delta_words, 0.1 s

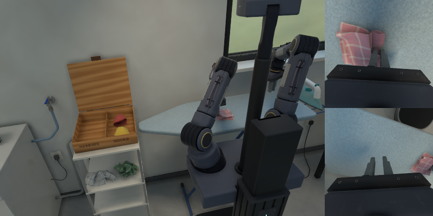R 623 703 1262, 0 100 0, -86 0 -52, 20. L 288 849 1236, 6 100 2, -98 6 -16, 7. Base. Camera 1745, -4 53 85, 100 7 0

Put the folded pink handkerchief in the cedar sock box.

R right 1 L right 1 up 7 near 2 tipright 1 close 3 B500500500
